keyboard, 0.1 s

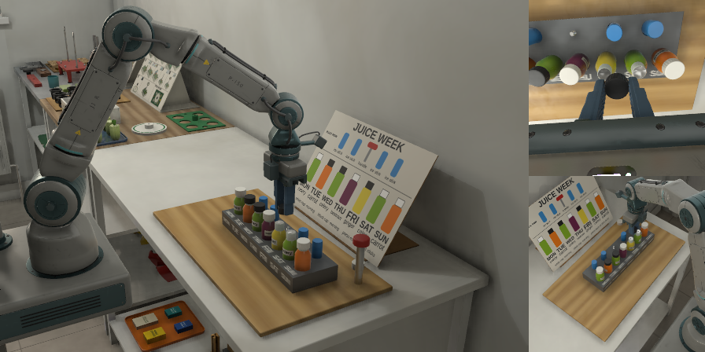R 48 571 1192, 1 100 -1, 50 -1 -87, 28. Base. Camera 1576, 0 38 92, 100 -1 0

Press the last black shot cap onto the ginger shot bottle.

> a1 f6 w4 x28
